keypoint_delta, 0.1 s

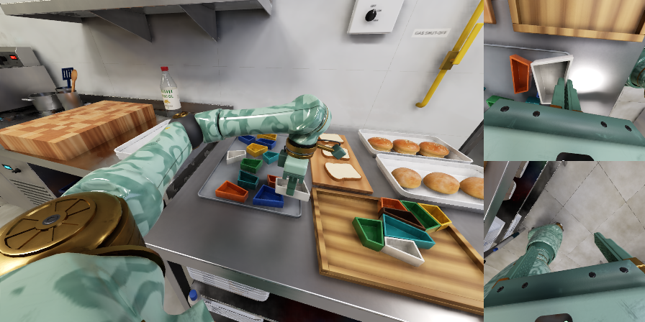R 397 214 -186, 0 100 0, 63 0 -77, 110. L 137 332 350, -1 100 0, -39 -1 -92, 3. Base. Head 50 34. Camera 1302, 0 56 83, 100 0 0

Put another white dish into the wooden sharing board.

R500500500500500500500500500 L548500460503499505502499496 B500500500
